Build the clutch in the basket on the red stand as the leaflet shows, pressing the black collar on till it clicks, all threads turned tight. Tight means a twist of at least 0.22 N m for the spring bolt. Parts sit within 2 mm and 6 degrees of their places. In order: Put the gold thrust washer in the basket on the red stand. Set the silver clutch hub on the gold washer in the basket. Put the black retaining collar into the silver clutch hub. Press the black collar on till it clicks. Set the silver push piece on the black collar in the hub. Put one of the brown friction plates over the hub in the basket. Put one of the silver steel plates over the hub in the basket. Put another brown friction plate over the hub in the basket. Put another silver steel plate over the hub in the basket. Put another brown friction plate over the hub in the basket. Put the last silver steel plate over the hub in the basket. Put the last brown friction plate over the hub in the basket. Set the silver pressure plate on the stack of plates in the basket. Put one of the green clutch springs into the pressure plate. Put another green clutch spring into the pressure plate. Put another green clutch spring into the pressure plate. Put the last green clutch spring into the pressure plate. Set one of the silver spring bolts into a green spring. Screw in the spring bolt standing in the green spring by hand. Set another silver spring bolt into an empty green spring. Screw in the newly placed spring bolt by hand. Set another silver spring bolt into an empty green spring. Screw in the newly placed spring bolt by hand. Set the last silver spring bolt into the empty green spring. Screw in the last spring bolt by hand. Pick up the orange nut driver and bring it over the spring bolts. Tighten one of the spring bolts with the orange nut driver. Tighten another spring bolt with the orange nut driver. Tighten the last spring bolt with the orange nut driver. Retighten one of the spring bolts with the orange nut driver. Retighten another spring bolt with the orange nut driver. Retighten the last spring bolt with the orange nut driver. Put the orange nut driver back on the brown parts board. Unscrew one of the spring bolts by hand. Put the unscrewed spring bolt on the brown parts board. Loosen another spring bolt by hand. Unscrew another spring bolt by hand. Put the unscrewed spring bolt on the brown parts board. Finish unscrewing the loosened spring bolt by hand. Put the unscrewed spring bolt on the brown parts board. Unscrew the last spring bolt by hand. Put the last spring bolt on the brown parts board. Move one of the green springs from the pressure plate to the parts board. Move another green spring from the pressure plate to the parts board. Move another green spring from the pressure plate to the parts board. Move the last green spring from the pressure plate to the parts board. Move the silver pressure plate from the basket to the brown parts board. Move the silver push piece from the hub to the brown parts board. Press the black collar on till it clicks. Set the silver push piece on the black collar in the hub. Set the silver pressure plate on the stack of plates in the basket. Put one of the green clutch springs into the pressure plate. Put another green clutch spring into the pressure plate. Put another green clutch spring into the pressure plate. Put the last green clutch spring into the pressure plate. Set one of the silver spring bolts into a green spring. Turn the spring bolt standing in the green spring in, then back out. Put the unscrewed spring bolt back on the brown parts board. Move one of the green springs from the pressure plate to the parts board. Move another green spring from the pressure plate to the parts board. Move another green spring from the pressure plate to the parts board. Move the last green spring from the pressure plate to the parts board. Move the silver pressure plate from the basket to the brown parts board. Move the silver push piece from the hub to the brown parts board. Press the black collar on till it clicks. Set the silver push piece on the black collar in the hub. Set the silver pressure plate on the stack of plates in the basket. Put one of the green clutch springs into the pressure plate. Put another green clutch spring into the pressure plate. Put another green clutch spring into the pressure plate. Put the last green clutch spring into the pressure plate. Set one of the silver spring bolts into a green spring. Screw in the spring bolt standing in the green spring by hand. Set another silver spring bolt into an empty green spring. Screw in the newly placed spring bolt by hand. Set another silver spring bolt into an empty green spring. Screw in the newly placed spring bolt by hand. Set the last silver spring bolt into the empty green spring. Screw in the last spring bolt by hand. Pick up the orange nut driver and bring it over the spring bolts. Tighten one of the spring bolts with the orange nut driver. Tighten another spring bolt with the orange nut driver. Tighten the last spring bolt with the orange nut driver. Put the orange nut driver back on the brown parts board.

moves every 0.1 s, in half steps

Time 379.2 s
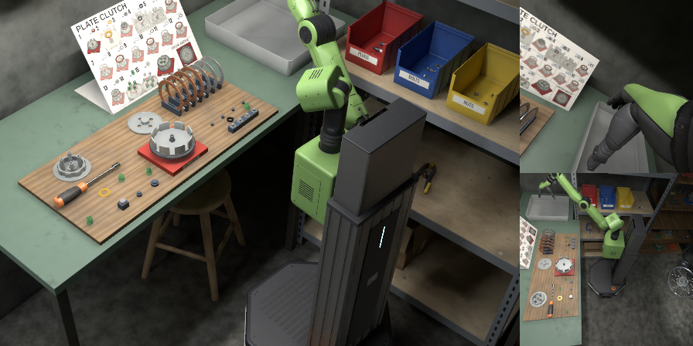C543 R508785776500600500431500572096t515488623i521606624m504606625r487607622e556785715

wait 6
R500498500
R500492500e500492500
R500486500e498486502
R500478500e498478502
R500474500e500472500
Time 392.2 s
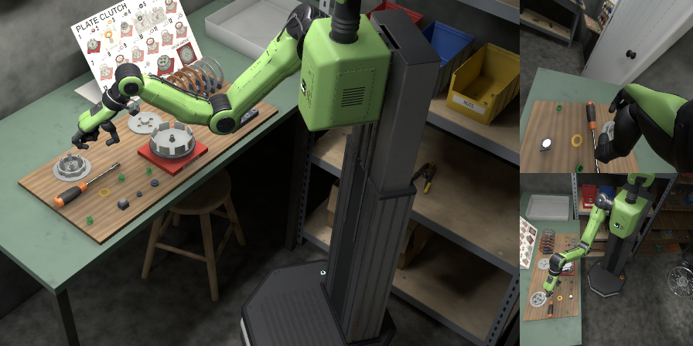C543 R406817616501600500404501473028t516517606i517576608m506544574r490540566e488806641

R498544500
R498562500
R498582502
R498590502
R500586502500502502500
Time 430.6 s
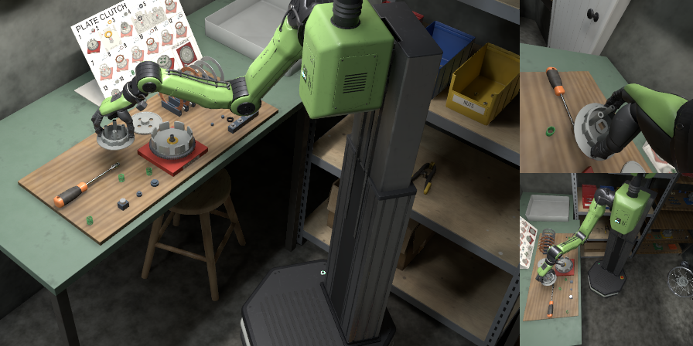C543 R415830649499600500401499512073t516502625i524589625m505591625r490543555e503808664

R610494528500510498500
R612496528500510498500
R610498528500510498500
R604502526500508498500
R595504523500508498500
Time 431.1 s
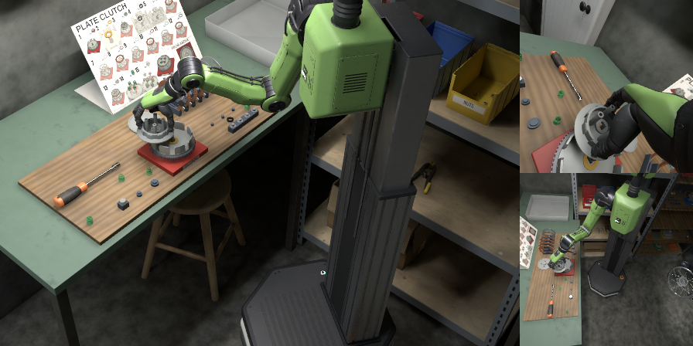C543 R442830656499600500402499520073t515503625i524590625m506592625r490543555e525815677

R573504518500506498500
R547504511
R520502505
R506502500
hold
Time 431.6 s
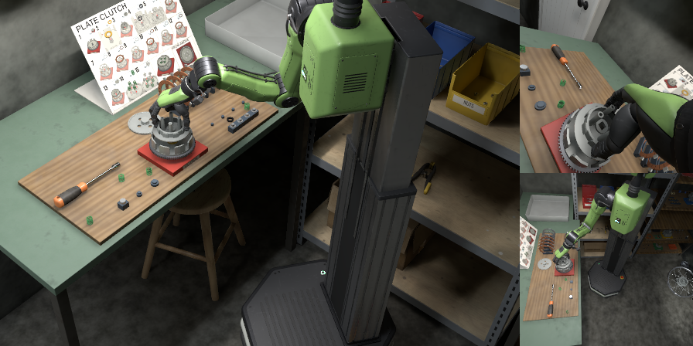C543 R451830658500600500402500522073t515503625i524590625m506592625r490543555e534815683

hold
hold
R502508498500498500500
R502520496500494500500
R502524496
R502520498500496500500
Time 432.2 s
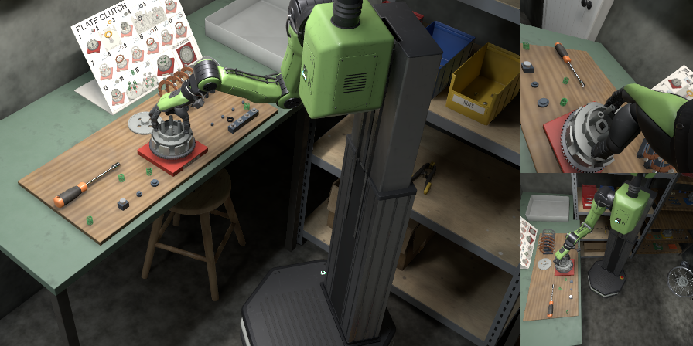C543 R451834657500600500402500519073t515503625i524590625m506592625r490543555e536815682

R500518500
R500518500
R500520500
R500524502500500498500
R500524502500500496500
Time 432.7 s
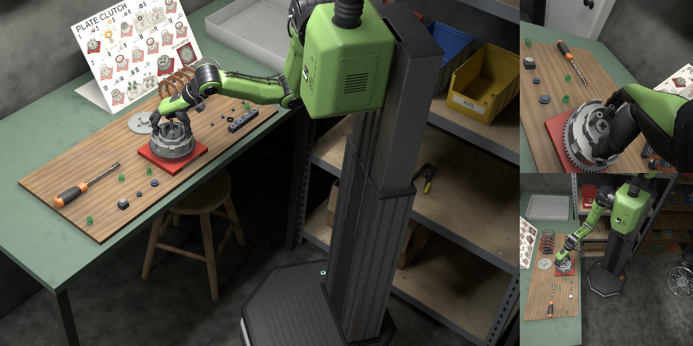C543 R451838657500600500402500518073t514503624i524589625m506592625r490543555e538816682

Rt503529498i497486500
hold
hold
hold
hold
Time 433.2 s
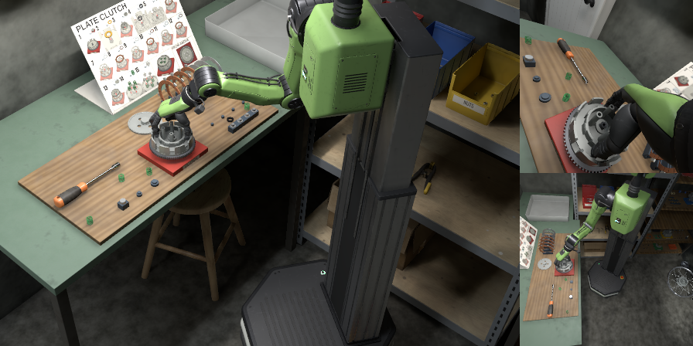C543 R451839657500600500402500518073t515502624i524589626m506591625r490543555e538816682

Rt501523499i498490500m501489499
Rt500508500i499496500m501496500
Rt500499500i500501500m500501500
Rt500498500i500502500m500502500
Rt500497500i500503500m500504500
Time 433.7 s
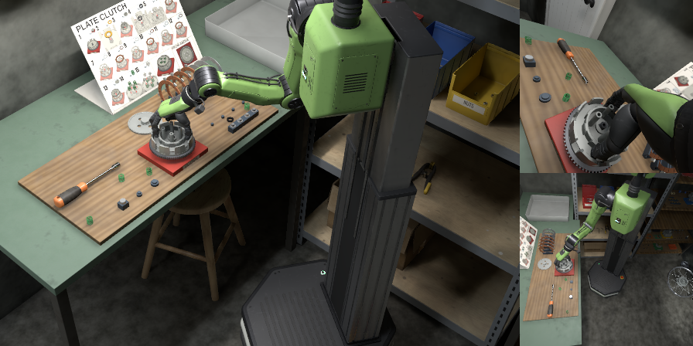C543 R451839657500600500402500518076t515501624i524591625m506592625r490543555e538816682

R500502500t500496500i499503500m500504500
Rm500505500
Rt500496500i499502500
R500500498t500495499i500501500m500506499
R500488498500502500500t500494499m500507499
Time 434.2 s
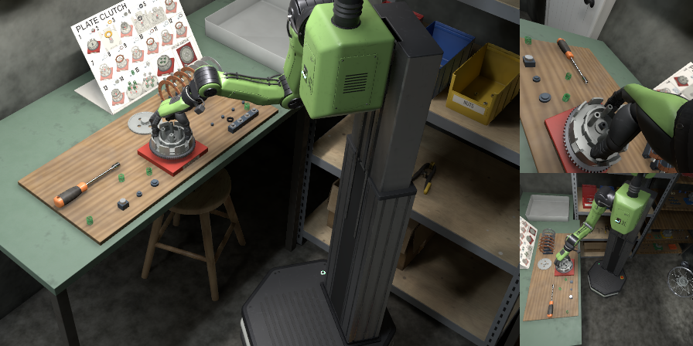C543 R451838657500600500402500518078t515501625i523595625m506593625r490543555e538816682

R500472498500504500500t500493499i500499500
R500450496500506500500t500493499m500506500
R501436490m500501500
R504434468500492500500t500501500i500501500m500497501r500498504
R509442445500478498500t500503500r500497506
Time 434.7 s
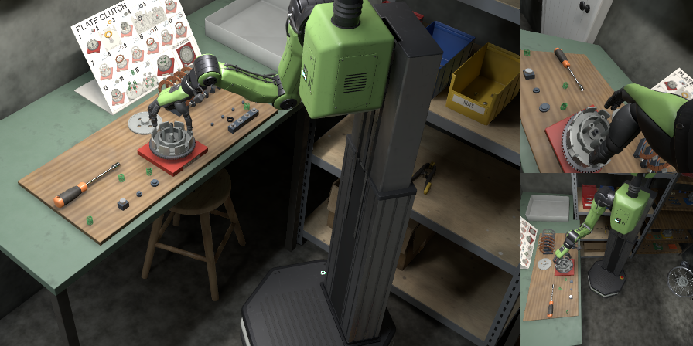C543 R451826655500600499402500519087t515494624i523594625m506599625r490543556e532816680

R512448429500466500500t500504500m500497500r500497507
R514456425500462500500t500502500i500501500r500499506
R520468431500464498500m500499500r500500504
R529486442500468492500r500500503
R550516461501476486500
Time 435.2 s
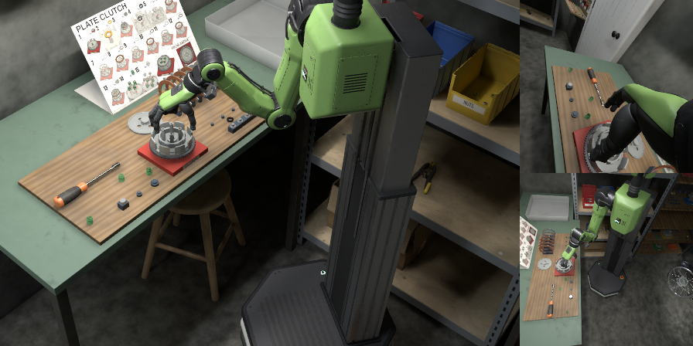C543 R456817638502600500401502490083t515498624i524596625m506596625r490540565e528818661

R569544478503482480500r500500501
R581556487503486476500
R586554491503488476500
R586550491501488476500
R586548491501486476500
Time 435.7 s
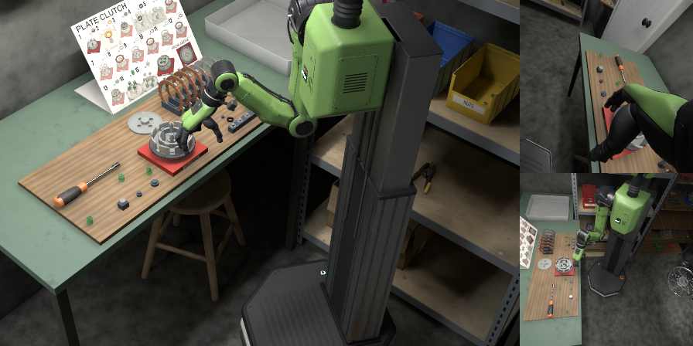C543 R477829634521598504405521476083t515498624i524596625m506596625r490540566e545820655

R590542491501486476500
R592538493501488476500
R590534495501488476500
R582528495499488478500
R564518494499492482500
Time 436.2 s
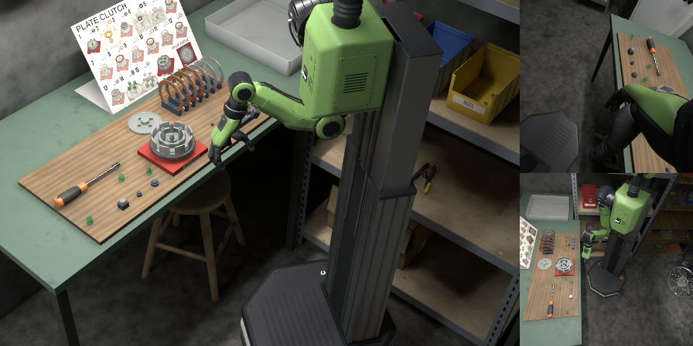C543 R500838633540592508415540466083t515498624i524596625m506596625r490540566e563818652

R542510496499496488500
R520506499500498494500
hold
hold
hold
Rm500499500
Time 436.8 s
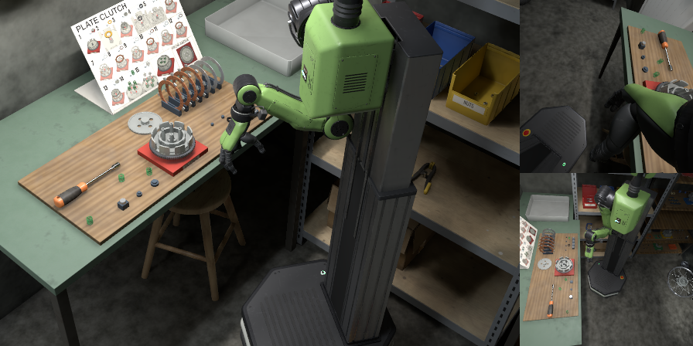C543 R506840633544589508418544464083t515498624i524596625m506596625r490540566e568817651

Rt500498500i498503500m499486498
Rt500494500i495507499m499461482
Rt500492499i493508498m500455463
Rt500493499i494506499m501466458
Rm501486471
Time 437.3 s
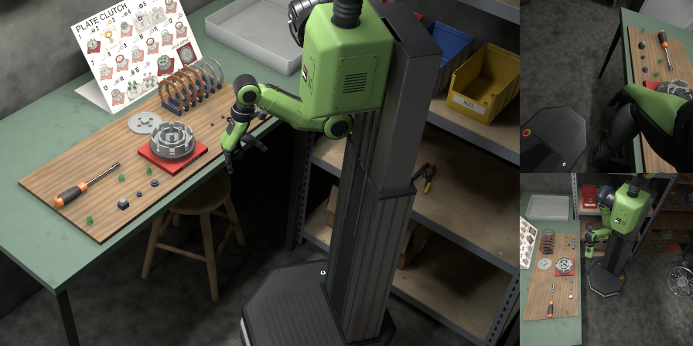C543 R506840633544589508418544464072t515489623i516605624m506545585r490540566e568817651

hold
Rm500499494
Rm500500496
hold
B500500501
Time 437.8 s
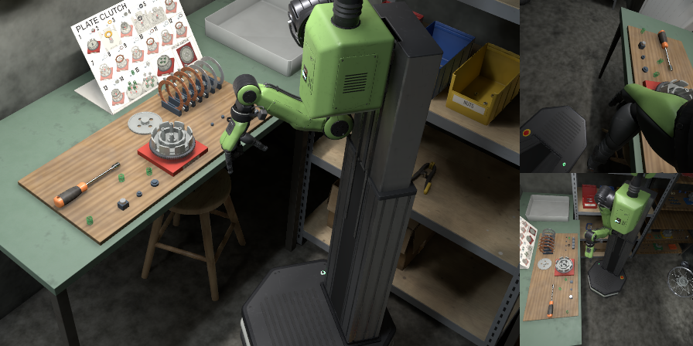C543 R506840633544589508418544464071t515488623i515605624m506544575r490540566e568817651

B500500506
B500500516
B500500528
R500500498 B500500538
B500500547
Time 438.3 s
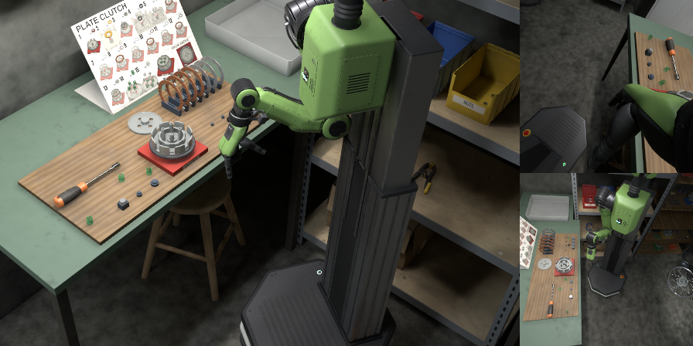C543 R505840627544589512421544457071t515488623i515605624m506544575r490540566e566817650

R500500498500498500500 B500500555
B500500564
B500500570
B500500576
B500500580
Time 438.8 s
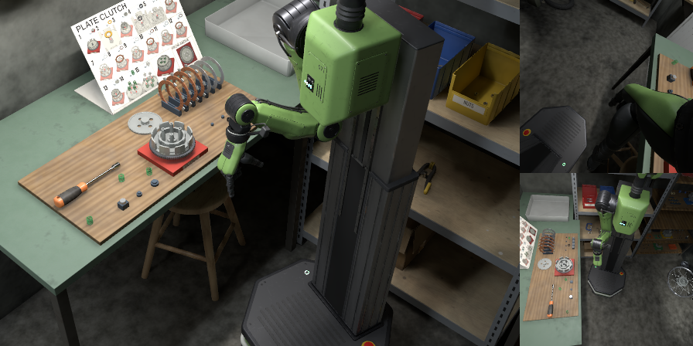C543 R505840610539589522434544439071t515488623i515605624m506544575r490540566e559817648

B500500583
B500500585
B500500585
B500500585
B500500582
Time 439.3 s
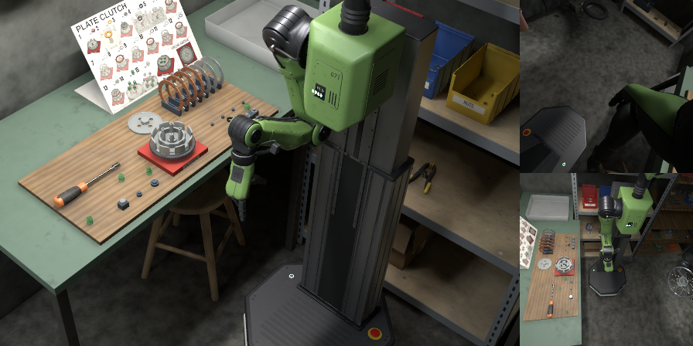C543 R511840591531589533456544422071t515488623i515605624m506544575r490540566e551817642

B500500579
B500500574
B500500568
B500500560
B500500552
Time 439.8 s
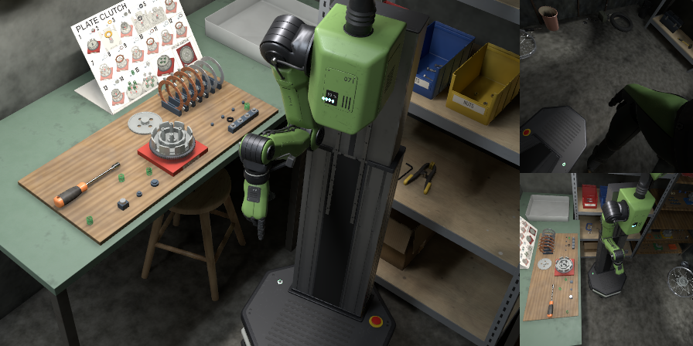C543 R520840577522589539476544414071t515488623i515605624m506544575r490540566e546817636

B500500543
B500500534
B500500523
B500500513
R500500502 B502500504
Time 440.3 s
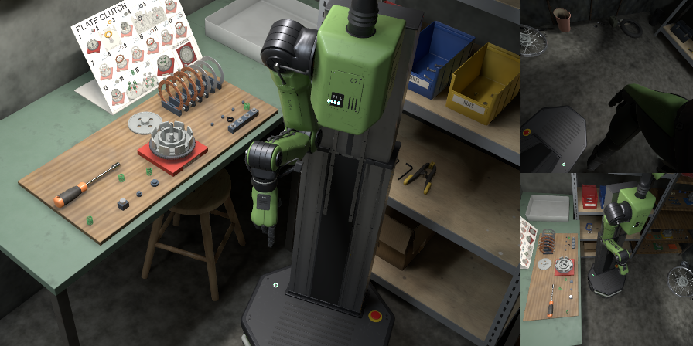C543 R524840572518589541484544412071t515488623i515605624m506544575r490540566e544817633

B508500500
B518500499
B528500499
B537500499
B545500499
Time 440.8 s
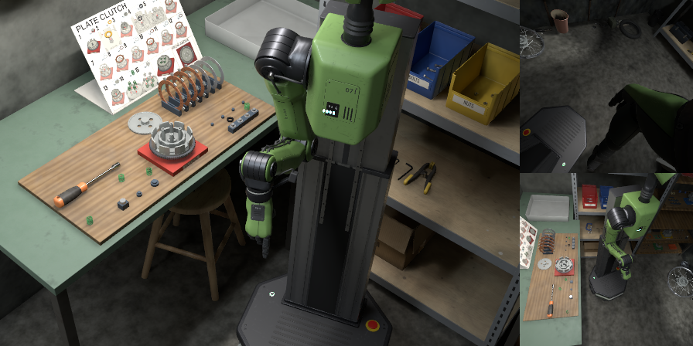C543 R519840561518589541484544412071t515488623i515605624m506544575r490540566e540817624

B553500500
B559500500
B565500500
B569500500
B572500500
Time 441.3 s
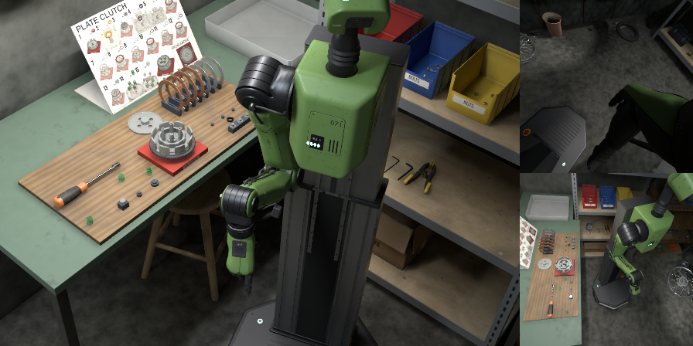C543 R508840530518589541484544412071t515488623i515605624m506544575r490540566e530817595

B574500499
B574500499
B572500500
B570500500
B566500500
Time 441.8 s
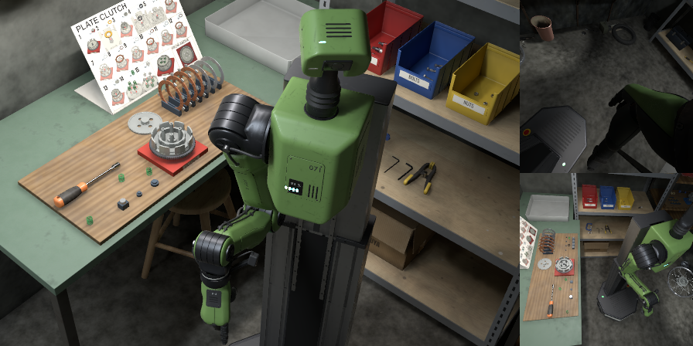C543 R495840495518589541484544412071t515488623i515605624m506544575r490540566e517817560

B561500499
B555500500
B548500500
B540500500
B531500500
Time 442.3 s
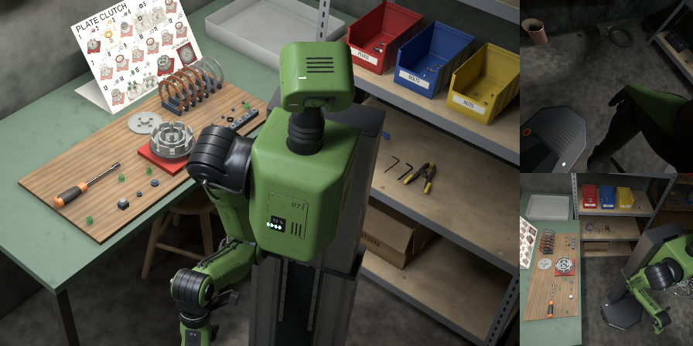C543 R486840471518589541484544412071t515488623i515605624m506544575r490540566e507817534

B522500500
B512500500
B504500498
B499500494
B499500487
